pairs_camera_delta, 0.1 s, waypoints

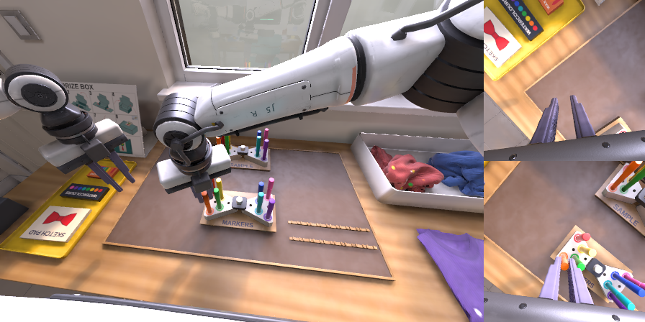R -99 93 433, -7 56 82, 91 -31 29, 15. L -329 60 449, 0 68 73, 58 -60 56, 25. Base. Camera 528, 0 -68 -73

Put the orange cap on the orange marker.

R: position x=-1 y=+6 z=+5 rotation rx=+0.0 ry=+0.6 rz=+0.7 grip=-8 | L: position x=+0 y=+0 z=+0 | base forward=+1 left=+0 turn_left=+0.0
